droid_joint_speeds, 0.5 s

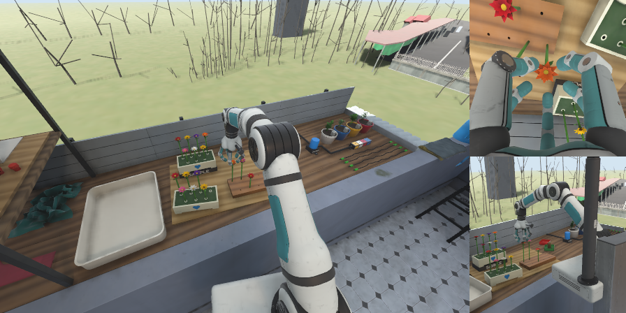R joints -6 44 70 0 66 -48, 716 74 224, -1 0 -100, 59 81 0, 50, tips 0 -33 147, 32 -10 147, 19 26 146, -19 27 146, -32 -10 146. Torso joints 831. Base. Camera 26 174 865, 73 -12 -67, -16 -99 0

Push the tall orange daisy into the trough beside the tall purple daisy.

[0.00, 0.03, 0.02, 0.00, -0.05, 0.00, 0.77, 0.000, 0.018, 0.001, -0.015, 0.004, 0.000, -0.008, -0.011, 0.001, 0.010, -0.013, 0.000, 0.012, 0.003, 0.000, 0.000, 0.000, 0.000, 0.000]
